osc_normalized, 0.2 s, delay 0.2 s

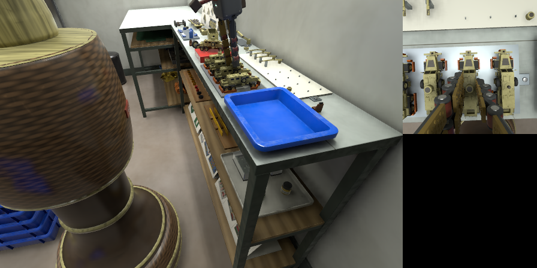R 533 76 852, 21 0 -98, 0 -100 0, 19. Base. Camera 303 -500 1052, 16 77 -62, 97 -23 -4

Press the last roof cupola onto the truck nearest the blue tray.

[0.027, -0.030, 0.069, 0.000, 0.000, 0.000, 0.71, 0.000, 0.000, 0.000]
